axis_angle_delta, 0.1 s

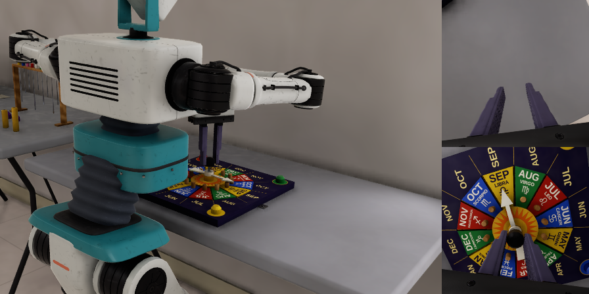R 352 -1 94, -1 1 -100, -91 42 1, 31. L 377 428 113, 0 0 -100, -92 39 1, 40. Base. Camera -773 -906 573, 76 58 -29, 62 -79 4

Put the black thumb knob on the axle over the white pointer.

right position: 0.0 0.1 -0.1; gripper: 0.0
base: 0.0 0.0 0.0
